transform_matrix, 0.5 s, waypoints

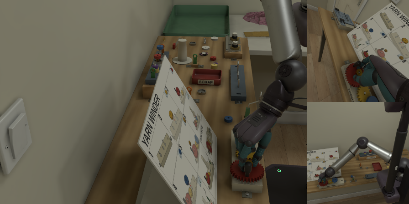R 308 621 51, 1 0 -100, 78 63 0, 4, tips 15 40 124, 16 74 125, 7 45 63, -10 43 56, -22 42 51. Base. Camera 407 1445 673, 15 -86 -48, -99 -15 -3
matrix: -0.628 0.778 0.006 0.308 0.778 0.628 0.000 0.621 -0.003 0.005 -1.000 0.051; gripper: 0.004; thumb: 0.015 0.040 0.124; index: 0.016 0.074 0.125; middle: 0.007 0.045 0.063; ring: -0.010 0.043 0.056; little: -0.022 0.042 0.051
base: 0.000 0.000 0.000

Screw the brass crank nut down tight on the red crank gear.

matrix: -0.628 0.778 0.005 0.308 0.778 0.628 0.000 0.621 -0.003 0.004 -1.000 0.051; gripper: 0.016; thumb: 0.015 0.024 0.124; index: 0.016 0.084 0.126; middle: 0.007 0.044 0.065; ring: -0.010 0.043 0.057; little: -0.022 0.041 0.053
